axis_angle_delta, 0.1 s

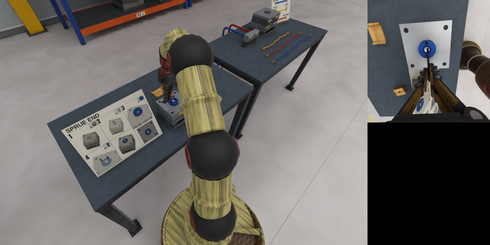R 581 -348 202, 3 13 -99, -99 13 -1, 4. Camera 28 130 909, 41 -46 -79, -75 -66 0

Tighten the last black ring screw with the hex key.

position: -1.2 -0.2 0.0; rotation: 0.01 0.00 1.00 12.0; gripper: 0.0
